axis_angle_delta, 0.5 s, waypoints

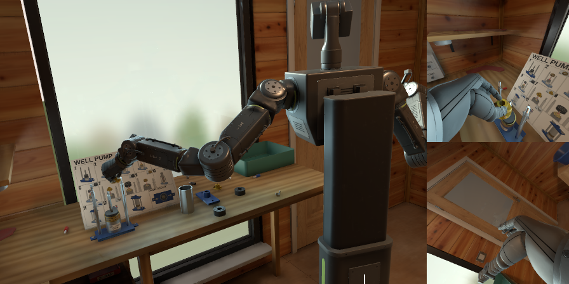R 398 -432 461, 75 65 12, 66 -74 -16, 81, tips 13 -10 103, 18 89 104, 3 90 105, -11 90 102, -24 88 86. L 216 767 253, 63 -1 -77, 0 -100 1, 6, tips 13 -27 104, 13 -53 105, 5 -38 53, -8 -36 47, -18 -35 43. Base. Camera -973 601 656, 95 -17 -26, -20 -98 -8

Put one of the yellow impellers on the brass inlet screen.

right position: 0.1 0.1 0.0; rotation: 0.09 0.70 -0.71 0.1
left position: 0.0 4.0 -1.8; rotation: 0.12 0.06 0.99 3.9; gripper: 0.0; thumb: 0.1 -1.1 -0.3; index: 0.2 1.1 -0.4; middle: 0.0 0.0 0.0; ring: 0.0 0.1 0.1; little: 0.0 0.0 0.0
base: 0.0 0.0 0.0
